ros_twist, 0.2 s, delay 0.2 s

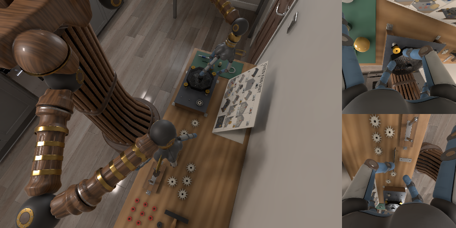R 495 -380 1136, 0 0 -100, -67 75 0, 40, tips 0 -30 179, 144 0 159, 0 30 179, -146 0 157. L 669 221 1019, -21 -26 -94, 77 -63 0, 36, tips 0 28 179, 146 0 158, 0 -28 179, -146 0 158. Base. Camera 563 -538 1938, -10 39 -91, 98 22 -2

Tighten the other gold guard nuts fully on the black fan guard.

right_twist: {linear: {x: -0.001, y: -0.002, z: 0.000}, angular: {x: 0.00, y: 0.00, z: 0.00}}
right_gripper: {position: 0.040}
right_thumb: {thumb_x: 0.000, thumb_y: 0.000, thumb_z: 0.000}
right_index: {index_x: 0.000, index_y: 0.000, index_z: 0.000}
right_middle: {middle_x: 0.000, middle_y: 0.000, middle_z: 0.000}
right_ring: {ring_x: 0.000, ring_y: 0.000, ring_z: 0.000}
left_twist: {linear: {x: 0.000, y: 0.000, z: 0.000}, angular: {x: 0.00, y: 0.00, z: 0.00}}
left_gripper: {position: 0.036}
left_thumb: {thumb_x: 0.000, thumb_y: 0.000, thumb_z: 0.000}
left_index: {index_x: 0.000, index_y: 0.000, index_z: 0.000}
left_middle: {middle_x: 0.000, middle_y: 0.000, middle_z: 0.000}
left_ring: {ring_x: 0.000, ring_y: 0.000, ring_z: 0.000}
cmd_vel: {linear: {x: 0.000, y: 0.000}, angular: {z: 0.00}}
